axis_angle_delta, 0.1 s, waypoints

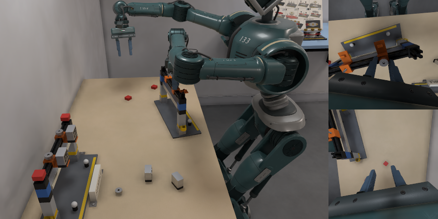R 586 -285 257, -5 26 -97, 98 21 0, 43. L 363 -35 198, 1 -1 -100, 30 95 0, 31. Base. Camera 473 1076 734, -5 -86 -51, -100 6 -1

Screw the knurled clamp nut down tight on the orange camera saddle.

right position: 0.0 0.0 0.0; rotation: 0.39 -0.92 0.01 0.8; gripper: 4.4
left position: 0.0 0.0 0.0; rotation: 0.00 0.01 1.00 16.2; gripper: 3.2
base: 0.0 0.0 0.0
